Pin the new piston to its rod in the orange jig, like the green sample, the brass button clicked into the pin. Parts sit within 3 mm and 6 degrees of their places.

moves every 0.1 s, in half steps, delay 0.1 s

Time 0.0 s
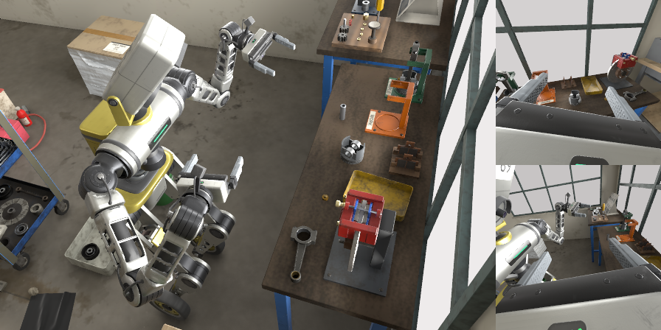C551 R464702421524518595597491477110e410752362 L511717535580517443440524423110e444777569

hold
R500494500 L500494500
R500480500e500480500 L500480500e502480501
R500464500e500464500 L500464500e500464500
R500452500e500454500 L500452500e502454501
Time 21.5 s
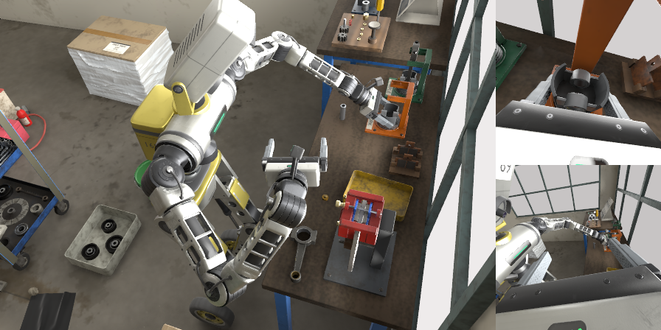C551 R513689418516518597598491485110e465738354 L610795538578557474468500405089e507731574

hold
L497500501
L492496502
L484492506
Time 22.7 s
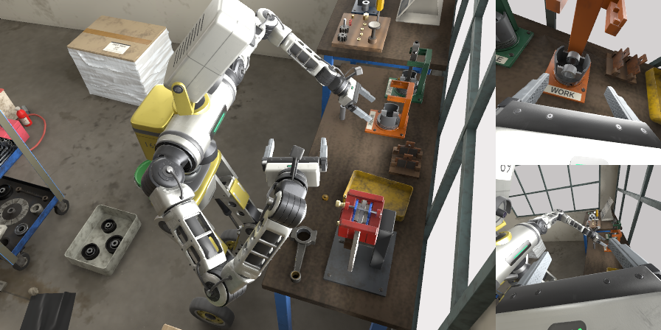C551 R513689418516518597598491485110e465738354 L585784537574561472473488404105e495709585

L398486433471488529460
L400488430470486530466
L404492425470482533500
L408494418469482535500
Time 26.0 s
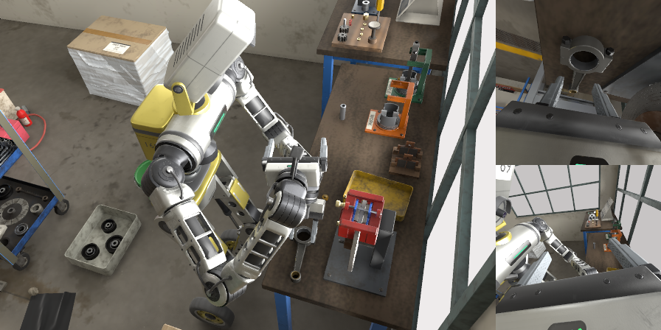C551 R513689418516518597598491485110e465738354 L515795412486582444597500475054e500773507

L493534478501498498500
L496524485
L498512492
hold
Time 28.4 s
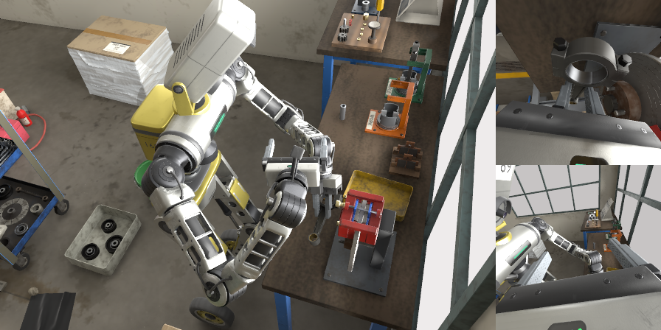C551 R513689418516518597598491485110e465738354 L536779429505583445583466456024e514764523

L572454593507522461500
L570458596508524460500
L569460601509524458500e501460588
L568464607512522457500
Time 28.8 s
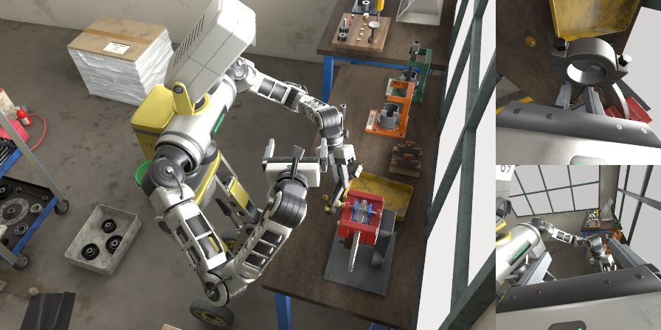C551 R513689418516518597598491485110e465738354 L551770449520582447561447441024e517756541

L565466607515522457500
L562468608516524458500
L561470607518524459500
L558474610520522460500
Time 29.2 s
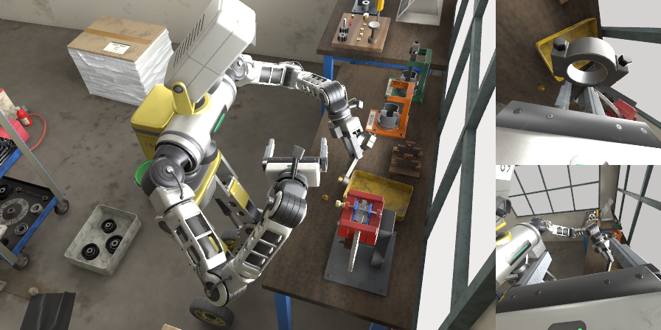C551 R513689418516518597598491485110e464738354 L565763472536579451532440427024e513744561

L559474613523520460500
L557478616525520459500
L553480618526522458500e449422567
L548486618528520459500
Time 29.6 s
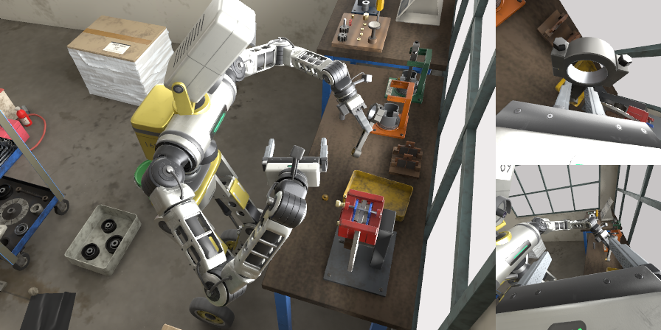C551 R513689418516518597598491485110e464738354 L576759493550575456506447416024e506734573

L544490617529518461500
L540494619530518463500
L536498621533518462500
L530504620534516465500e482386498
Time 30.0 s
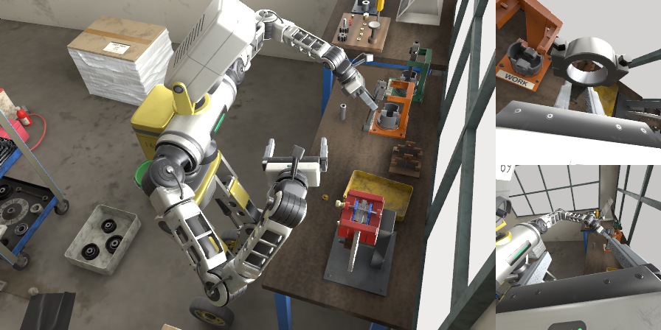C551 R513689418516518597598491485110e465738354 L587758522566566464478471407024e495701585

L529508610531514468500e488444497
L538508579524510475500e501494498
L547508542516506484500e516528498
L553506507508502491500e515578503
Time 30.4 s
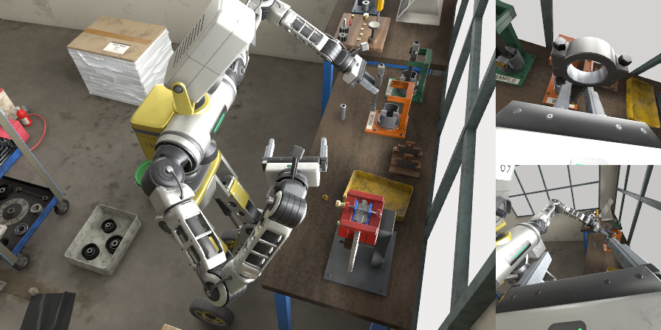C551 R513689418516518597598491485110e464738354 L594761542576558470465497406024e495697584

L554504491
L550502483498500499500
L543498483e519608476
L530496481e522548479
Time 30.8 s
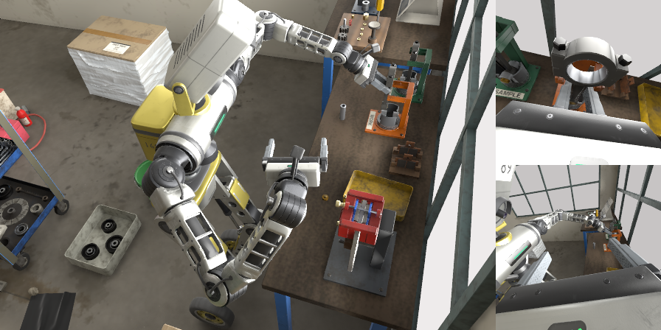C551 R513689418516518597598491485110e465739354 L604763541576558472465500406024e496719584

hold
hold
hold
hold
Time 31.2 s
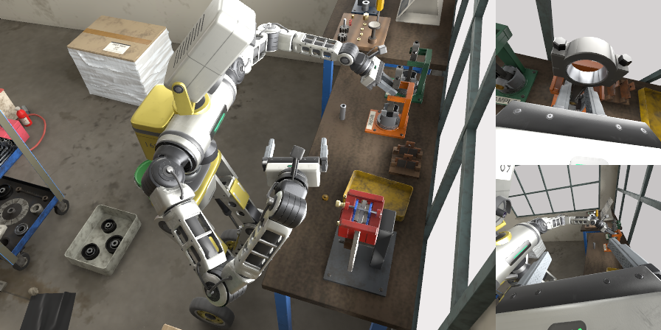C551 R513689418516518597598491485110e464738354 L608763539577558471465500406024e499725581

hold
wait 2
L498498499499502497500
L498502499
L500506500
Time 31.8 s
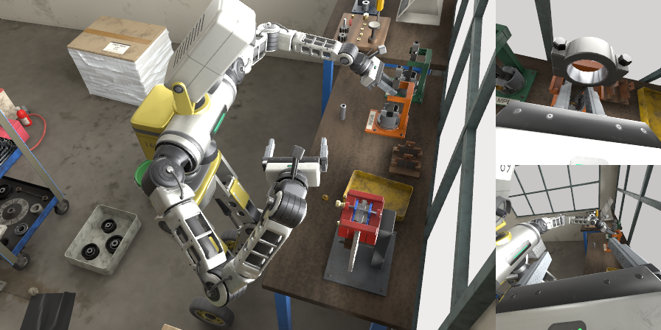C551 R513689418516518597598491485110e464738354 L608763539577557471464500407024e498725581

L500506500498500499500
L500506500
L498508499
L498508499
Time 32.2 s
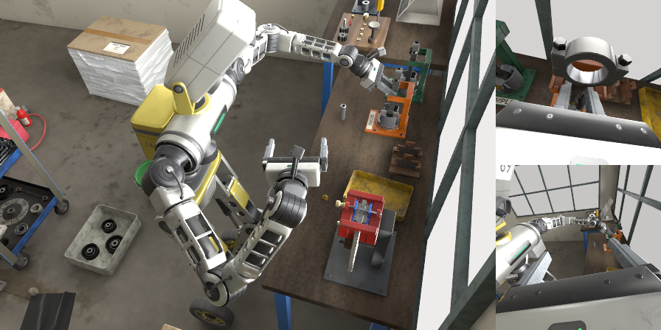C551 R513689418516518597598491485110e464738354 L608765539577557470464499407024e498727581

L498508499
L498506499
L500506500
L499506502
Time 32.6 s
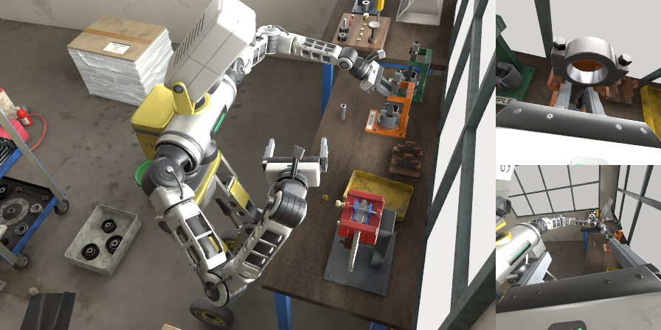C551 R513689418516518597598491485110e464738354 L608768539577557470464500407024e498728580

L499508502
L498508499e503498499
L498508499e503498499
L500504500e500500500
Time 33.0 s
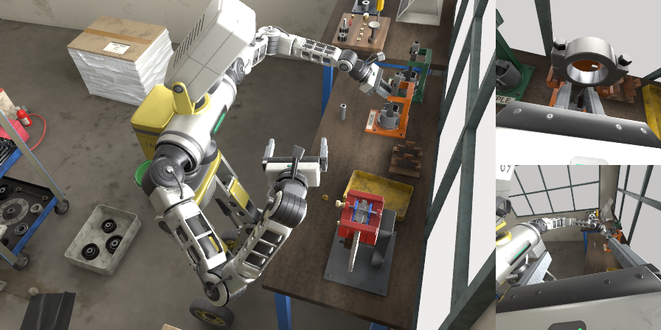C551 R513689418516518597598491485110e464738354 L608770539577557470464499407024e499728580

L500506500
L498506499
L498506499
hold
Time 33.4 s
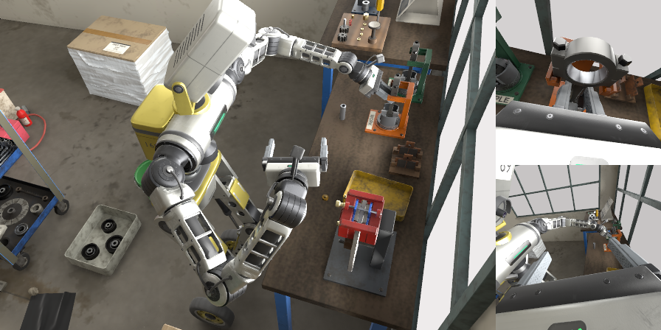C551 R513689418516518597598491485110e464738354 L608772539577557470464499407024e499729580

hold
L499498502500500500512
L500502500
hold
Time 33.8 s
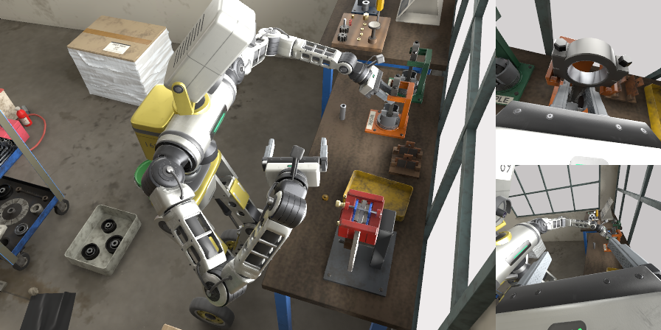C551 R513689418516518597598491485110e464738354 L608772539577556470464500407029e499729580

hold
hold
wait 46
R500504507498504503500 L494500501
R499512516497508508460 L489496505
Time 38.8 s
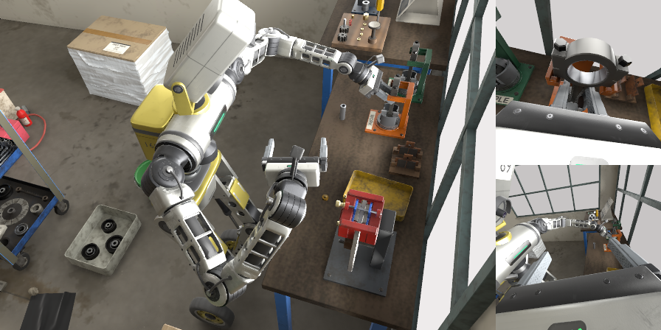C551 R513689418517518597598491485110e464738354 L608772539577556470464500407029e499729580

R497532532493516517460 L474488509
R496556548488524525460 L457476517500500500500
R497566551484524523473 L445468521500498500500
R502570540486520517500 L452476513500494500500
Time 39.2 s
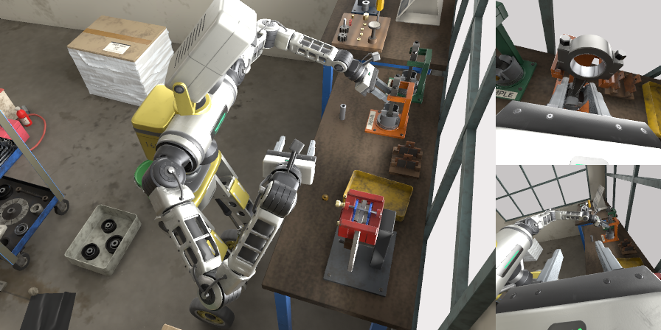C551 R513699427527529592595505470045e460739352 L601768542578556471465500406036e495715584

R512572532487516515500e488504497 L463494504499492504500e498410503
R513576531488516514500e489514502 L458500505499484509519
R515586532485514512500 L446506512499468509500
R517596531484514509500 L436518509499456512500
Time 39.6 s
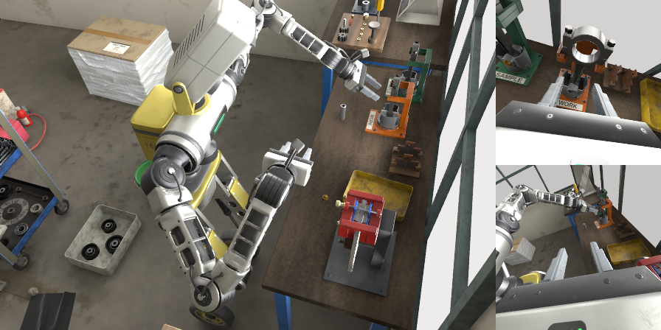C551 R515713433534539585591511459045e457741352 L593768543577560478474499403055e494702585

R520604531484512509500 L433526505498446511500
R520608531483510508500 L428532507500438510500
R524612529482508505500 L425532507500436507500
R527614528483506503500 L423532506501438506500
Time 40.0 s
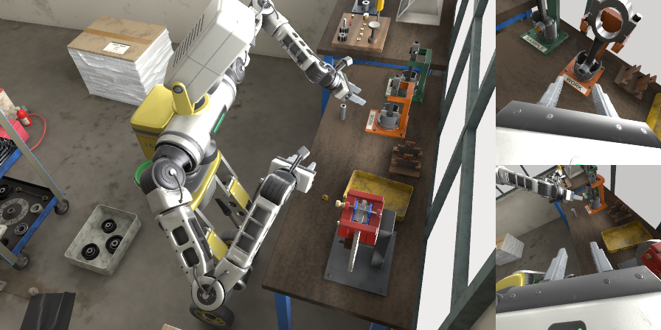C551 R519736440537552577587510451045e456746354 L578773544575565510514498401055e493702586

R528616524486504503500 L423532503502438501500
R529616522487502501500 L426530503503440499500
R528616519486500500500 L442522504503452499500
R529614517487500498500 L460516502503468499500
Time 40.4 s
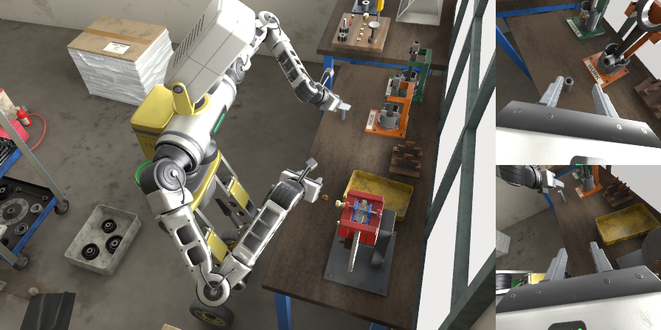C551 R525761445538560570585506448045e456754360 L562779545564565541555499416055e496716584

R530612516489500498500 L480510501503484499500
R527604514491498499500
R522584510494498498500
R517560507496498499500
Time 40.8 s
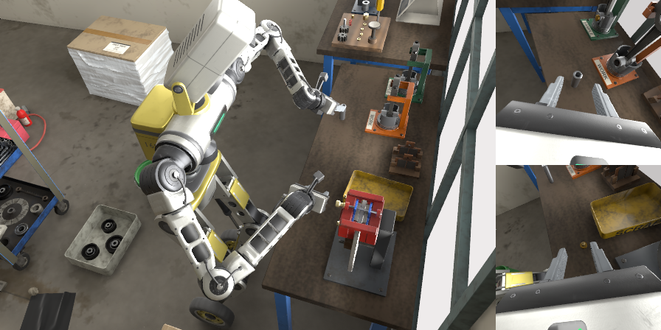C551 R531784449538565566586501449045e455761367 L558780546560564548563500422055e498723582

R508530503497500498500
R503508499
hold
hold
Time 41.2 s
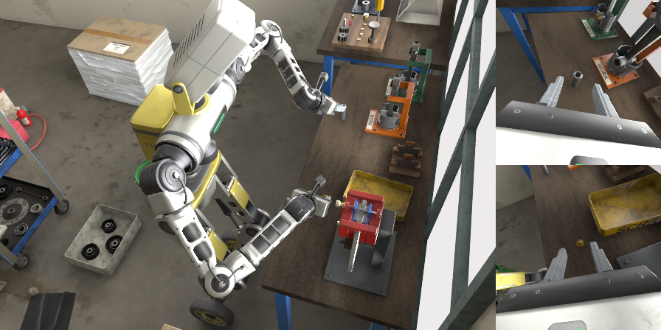C551 R533790449539565565586499449045e455763369 L558780545560564548563500422055e498724582

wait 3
R502506504 L503508502
R505514511 L507518507500498500500
R511526520501500503500 L514532515
R517534528 L523540520
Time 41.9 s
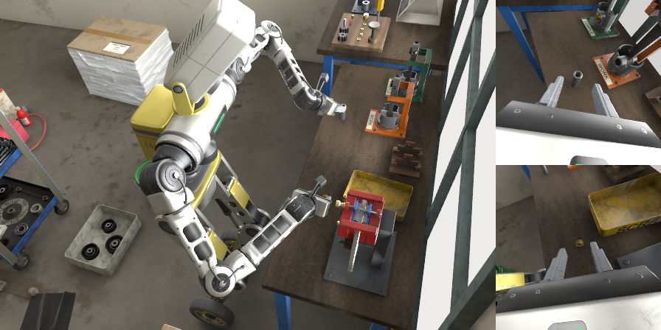C551 R534792451538565565586500449045e457764371 L560783546559564549564500423055e498725581

R519536532 L529544525
R517534531 L529540525
R515526525 L524528521
R510518517 L517518514
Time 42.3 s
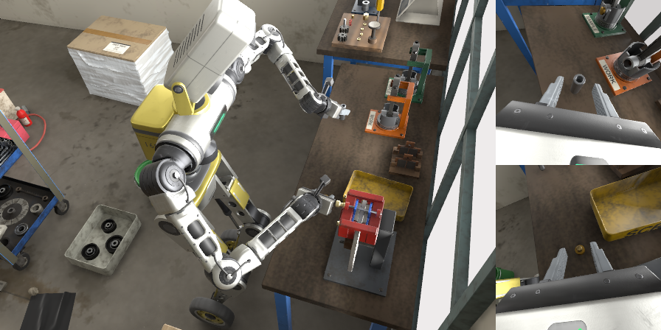C551 R537799456538566565586501449045e459766377 L565791551559564549564500423055e498728581

R506508509 L510510507
hold
L500498500
R498500499500500500460 L498498499500498500460
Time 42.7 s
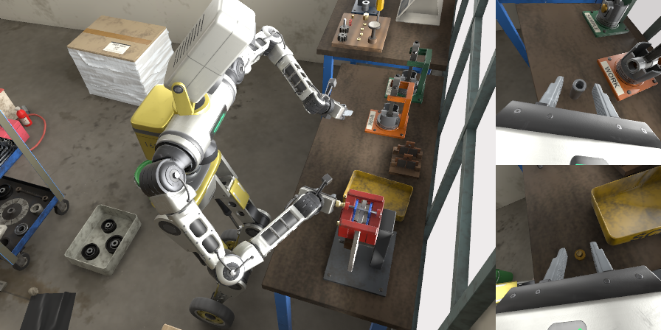C551 R539801459538566565586501449045e461766379 L567793553559564549564500423055e498728580

R498500499500500500460 L500500500500498500460
R500500500500500500460 L500500500499500502460
L500500500500500500474
L500500500500500500500
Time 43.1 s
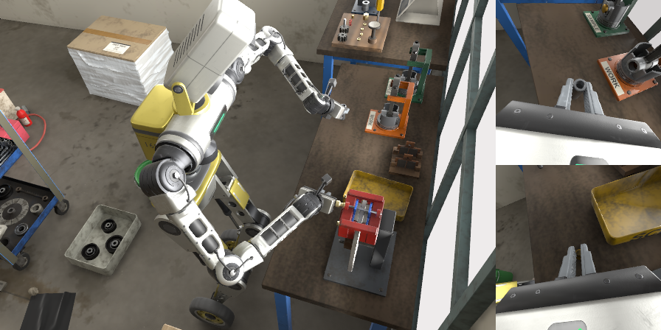C551 R539801459538566565586500449011e461766379 L567793553559564549564500423021e498728580

hold
hold
hold
R500492500 L500492500
R500482500 L500480500498500499500
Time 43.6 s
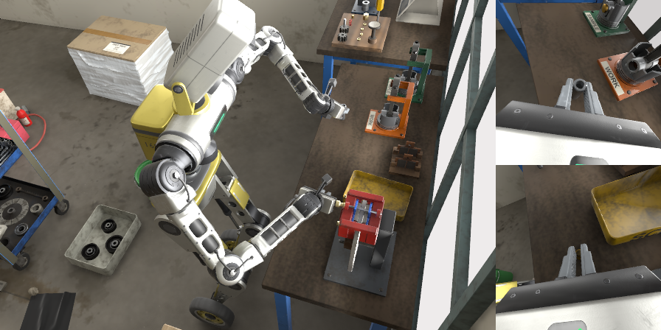C551 R539801459538566565586501449011e461766379 L567793553559564549564500423021e498729580

R501466498504502501500 L503462499495498497500
R498454499512504503500 L504452498490496493500
R496448499524508507500 L507454497476490489500
R496446499538512511500 L511460495462486481500
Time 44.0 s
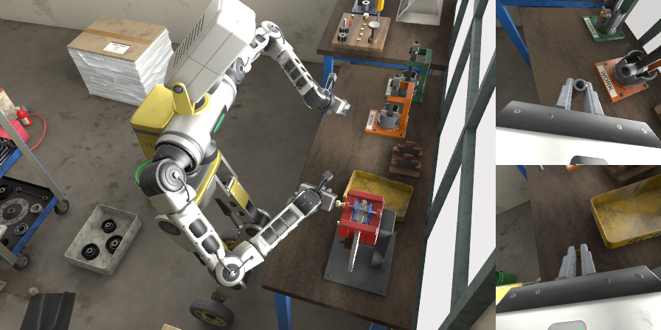C551 R539793459538562568585505448011e460766377 L568786553560565546566493425021e497721583

R495448497550518515500 L512472496453480477500
R496448495558522518500 L513482495446476476500
R496450495560524519500 L513490495446472476500
R497450493558524518500 L513494495445470477500
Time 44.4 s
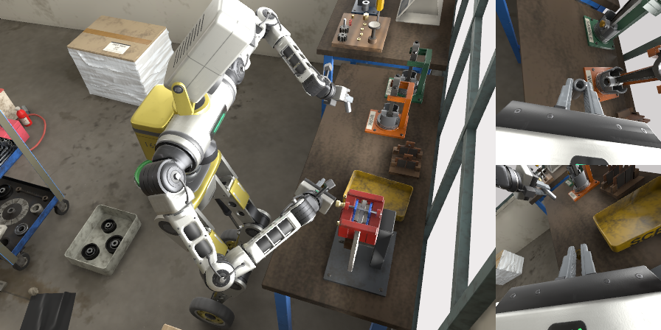C551 R538782458543538582575535444011e451770377 L570780552565569532572458445021e495709585

R498454492555524518500 L514500497444468479500
R498458492551522518500 L514502497446468480500
R497464493540518515500 L514506497449466482500
R499474494529514510500 L514508497451464483500
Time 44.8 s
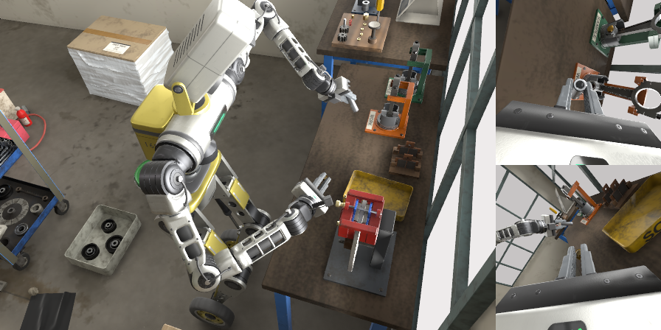C551 R537773457553514584561562451011e444773380 L573780551569569521572434479021e494705585

R499486497515508506500 L514512497451462483500
L514516497449462482500
L513522499450460485500
R500500500500500500500 L512524501451456486500
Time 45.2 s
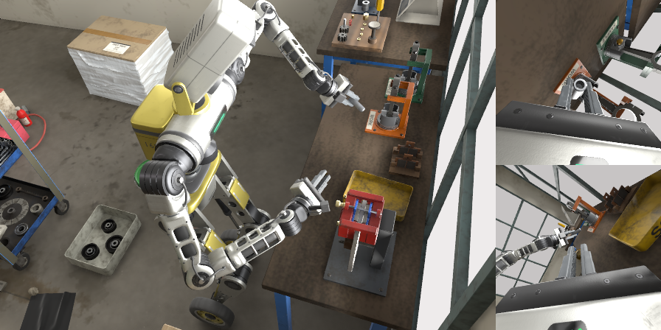C551 R537770456558506581554572456011e440775382 L577784550573567514561427530021e494708585

L512530501453456487500
L514536497456458487500
L523536494463464490500
L532530493473472494500
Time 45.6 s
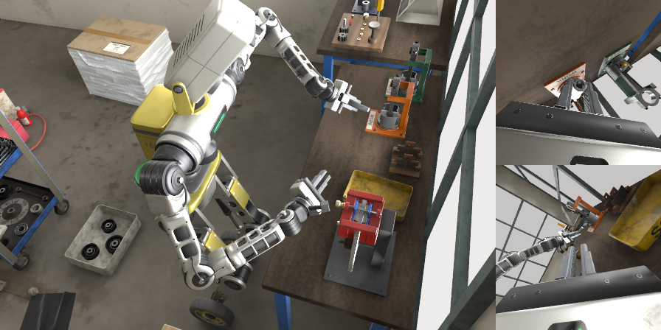C551 R537770456558506581554572456011e440775382 L580791550575565515539439569021e496717584

L534518489486484495500
L531510487494494498500
L520502492
hold
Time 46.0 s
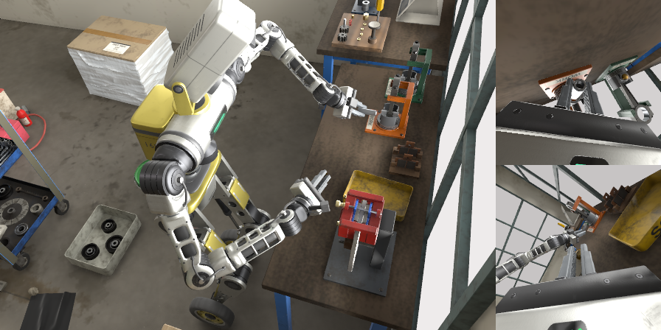C551 R537770456558506581554572456011e440775382 L586795548574565517530445578021e498725581

hold
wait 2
L501498498
L504498498501500498500
L507496497
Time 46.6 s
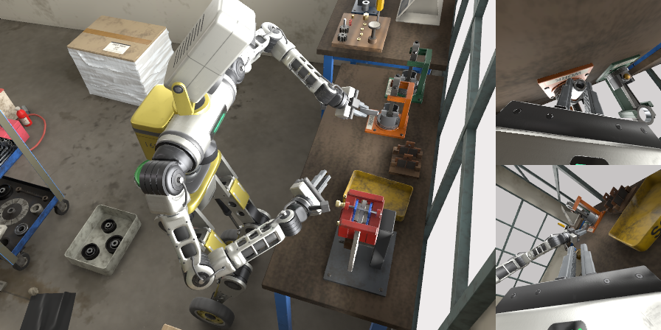C551 R537770456558506581554572456011e440775382 L587795548574565517530446578021e498726581

L508496498499498497500
L509498497
L509500497
L511498495
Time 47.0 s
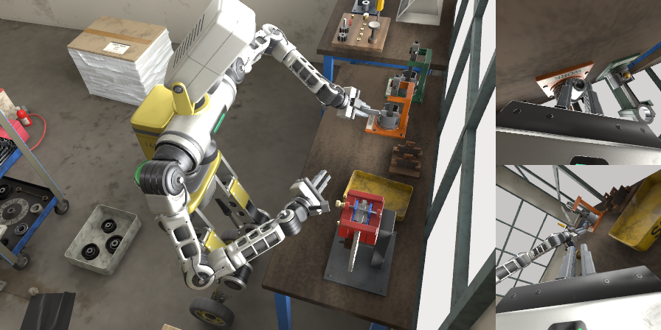C551 R537770456558506581554572456011e440775382 L589794547575564517529445579021e499727580

L511498495
L511498495
L511498495
L511498495
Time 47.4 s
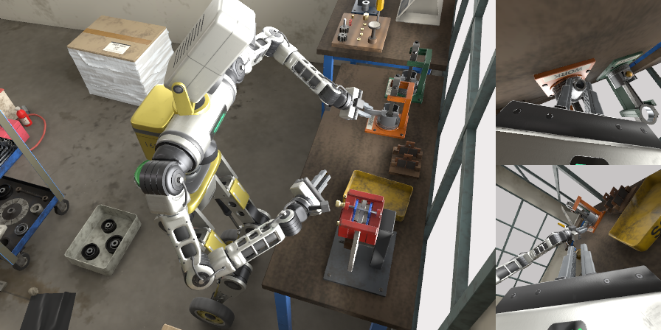C551 R537770456558506581554572456011e440775382 L591795546575564517529445579021e500729579

L511498495
L509498497
L509498497
L511498495
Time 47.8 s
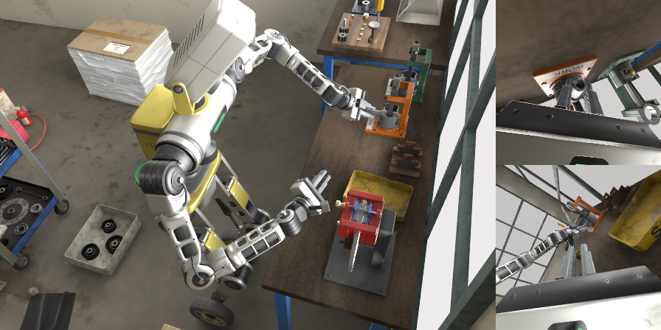C551 R537770456558506581554572456011e440775382 L593795546575564517529445579021e501731578

L511498495
L511498495
L511498495
L511498495
